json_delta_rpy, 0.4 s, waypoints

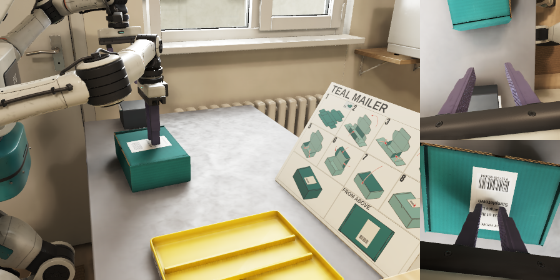R 479 -27 92, 0 0 -100, -6 100 0, 30. L 437 197 209, 3 -11 -99, -100 -6 -2, 56. Base. Camera 317 -999 500, 30 87 -39, 95 -32 0

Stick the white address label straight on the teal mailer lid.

{"right": {"position": {"x": -14.3, "y": -1.6, "z": -7.7}, "rotation": {"roll": 0.0, "pitch": 0.1, "yaw": 0.0}}, "left": {"position": {"x": 2.3, "y": 9.0, "z": 3.1}, "rotation": {"roll": 1.4, "pitch": 1.7, "yaw": 0.1}, "grip": 0.78}, "base": {"forward": -0.1, "left": 0.0, "turn_left": 0.0}}
